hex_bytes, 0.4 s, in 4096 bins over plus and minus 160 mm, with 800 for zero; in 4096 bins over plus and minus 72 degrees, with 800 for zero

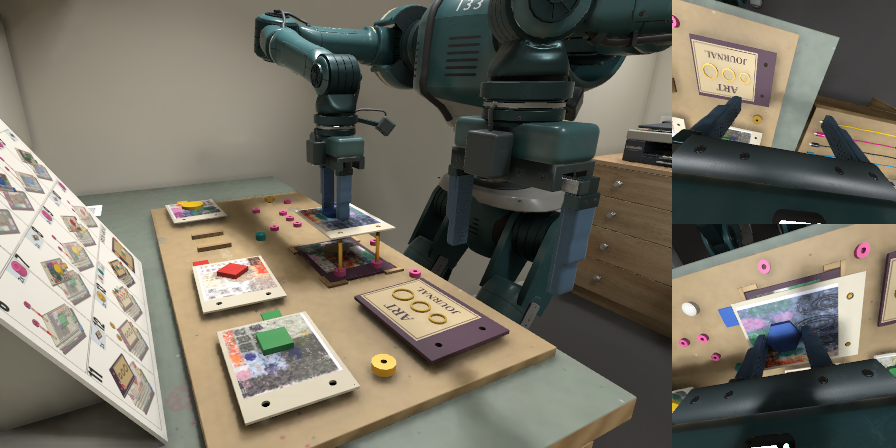R -2 198 667, -1 100 0, 44 0 -90, 47. L 155 151 357, 0 100 0, 45 0 -89, 110. Base. Camera 1097, 0 32 95, 100 1 0

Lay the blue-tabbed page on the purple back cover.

8047FE8C8800800800D23800800800800800800000800800800
